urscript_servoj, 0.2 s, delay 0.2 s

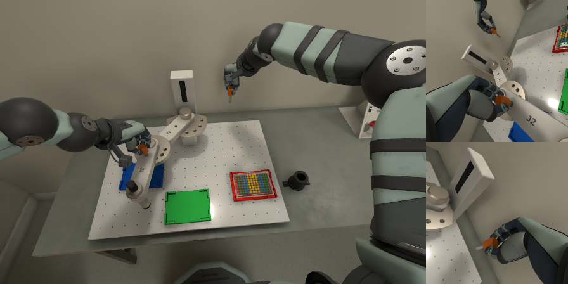R joints 121 18 48 71 37 -14 -45, 661 -125 224, 0 0 -100, 95 32 0, 14, tips 12 26 104, 18 54 105, 3 51 105, -10 46 102. L joints 117 54 76 127 60 9 -45, 461 152 205, 2 -1 -100, -88 47 -2, 14, tips 13 -27 104, 19 -55 105, 2 -52 105, -11 -47 102. Torso joints 755. Base. Head -6 53. Camera 129 -7 652, 60 -6 -80, -11 -99 0
servoj([2.1145, 0.3217, 0.8436, 1.2430, 0.6532, -0.2530, -0.7923]) # right
rq_move(212) # right
set_thumb([0.012, 0.026, 0.104]) # right
set_index([0.018, 0.054, 0.105]) # right
set_middle([0.003, 0.051, 0.105]) # right
set_ring([-0.010, 0.046, 0.102]) # right
servoj([2.0466, 0.9460, 1.3329, 2.2213, 1.0540, 0.1658, -0.7812]) # left
rq_move(212) # left
set_thumb([0.013, -0.027, 0.104]) # left
set_index([0.019, -0.055, 0.105]) # left
set_middle([0.002, -0.052, 0.105]) # left
set_ring([-0.011, -0.047, 0.102]) # left
set_torso([0.755])
set_base([0.000, 0.000, 0.0000])
set_head([-0.1054, 0.9240])

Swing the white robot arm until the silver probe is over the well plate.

servoj([2.1132, 0.3208, 0.8432, 1.2405, 0.6524, -0.2535, -0.7930]) # right
rq_move(255) # right
set_thumb([0.014, 0.047, 0.096]) # right
set_index([0.017, 0.040, 0.100]) # right
set_middle([0.004, 0.043, 0.102]) # right
set_ring([-0.010, 0.046, 0.103]) # right
servoj([2.0788, 0.6172, 1.3570, 2.2789, 1.1313, 0.2483, -0.3632]) # left
rq_move(255) # left
set_thumb([0.014, -0.046, 0.096]) # left
set_index([0.017, -0.041, 0.101]) # left
set_middle([0.003, -0.044, 0.102]) # left
set_base([0.000, 0.000, -0.0003])
